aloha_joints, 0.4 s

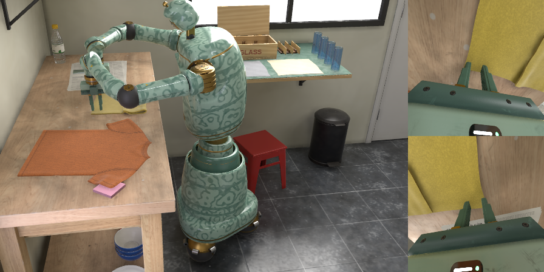R joints 113 27 -95 90 -117 109 -63, 557 -118 909, -1 0 -100, 100 1 -1, 26. L joints 99 22 -75 87 131 -130 21, 561 94 909, -1 1 -100, -100 -1 1, 24. Torso joints 202. Base. Camera 386 1862 1737, -15 -86 -49, -99 16 1
[1.731, 0.382, -1.309, 1.513, 2.286, -2.265, 0.364, 0.22, 1.971, 0.477, -1.651, 1.571, -2.047, 1.897, -1.098, 0.24, 0.202, 0.000, 0.000, 0.000]

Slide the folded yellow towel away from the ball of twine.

[1.711, 0.364, -1.302, 1.481, 2.251, -2.255, 0.338, 0.22, 1.957, 0.489, -1.655, 1.575, -2.056, 1.876, -1.096, 0.21, 0.202, 0.000, 0.000, 0.000]
